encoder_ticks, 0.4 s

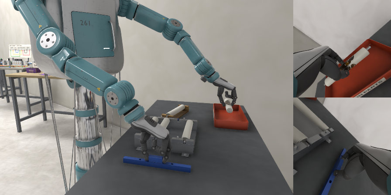R joints 42 3 -38 30 39 -30 -17, 569 -121 31, 0 0 -100, 90 43 0, 24, tips 15 20 124, 16 72 125, 6 45 63. L joints 62 43 -108 54 22 -27 100, 560 455 79, 12 6 -99, -89 -44 -14, 12, tips 15 -28 124, 16 -65 125, 7 -45 63. Torso joints 522. Base. Camera 933 -566 359, -65 72 -24, 74 67 0
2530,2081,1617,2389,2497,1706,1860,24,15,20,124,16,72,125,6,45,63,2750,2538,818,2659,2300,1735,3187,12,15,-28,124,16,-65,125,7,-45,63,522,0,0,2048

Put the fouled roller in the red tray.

2531,2080,1617,2385,2498,1706,1858,9,17,48,116,19,45,116,6,45,63,2734,2519,824,2624,2291,1748,3194,0,16,-42,120,18,-52,121,7,-45,63,522,0,0,2048
